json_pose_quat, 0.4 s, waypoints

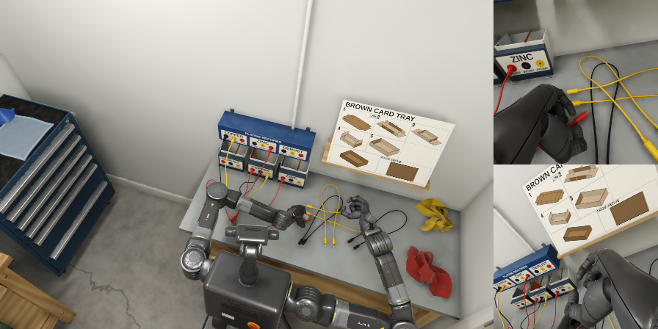R 425 -262 370, 31 85 -42, 94 -35 -1, 9, tips 17 29 106, 18 64 108, 6 43 74, -10 40 66, -22 39 59. L 489 -134 37, 7 -50 -86, -99 -15 0, 9, tips 17 -30 106, 18 -64 108, 6 -44 74, -10 -40 66, -21 -39 60. Base. Camera -366 -152 1602, 56 20 -81, 33 -94 -1
{"right": {"position": [0.425, -0.262, 0.370], "rotation": [0.311, -0.692, -0.480, -0.440], "gripper": 0.009, "thumb": [0.017, 0.029, 0.106], "index": [0.018, 0.064, 0.108], "middle": [0.006, 0.043, 0.074], "ring": [-0.010, 0.040, 0.066], "little": [-0.022, 0.039, 0.059]}, "left": {"position": [0.489, -0.134, 0.037], "rotation": [0.171, 0.732, -0.629, 0.196], "gripper": 0.009, "thumb": [0.017, -0.030, 0.106], "index": [0.018, -0.064, 0.108], "middle": [0.006, -0.044, 0.074], "ring": [-0.010, -0.040, 0.066], "little": [-0.021, -0.039, 0.060]}, "base": [0.000, 0.000, 0.000]}

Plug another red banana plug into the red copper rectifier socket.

{"right": {"position": [0.425, -0.263, 0.370], "index": [0.018, 0.065, 0.108], "middle": [0.006, 0.044, 0.074]}, "left": {"position": [0.510, -0.141, 0.002], "rotation": [0.143, 0.815, -0.518, 0.216], "gripper": 0.010, "index": [0.017, -0.064, 0.108], "middle": [0.006, -0.044, 0.075], "ring": [-0.010, -0.039, 0.066], "little": [-0.020, -0.039, 0.060]}}
